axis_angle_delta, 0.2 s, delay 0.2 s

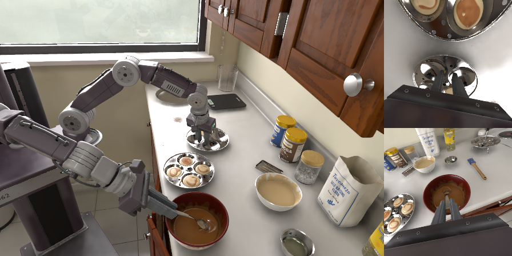R 598 219 111, 46 58 -68, 78 -62 1, 13. L 348 594 26, -10 30 -95, -95 -32 0, 24. Camera 928 -41 652, -60 58 -55, 67 74 5

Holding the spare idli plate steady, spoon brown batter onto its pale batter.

right position: 0.1 0.3 -1.2; rotation: -0.12 0.12 -0.99 0.5; gripper: 0.0
left position: 0.0 0.0 -0.2; rotation: -0.94 -0.35 -0.02 0.1
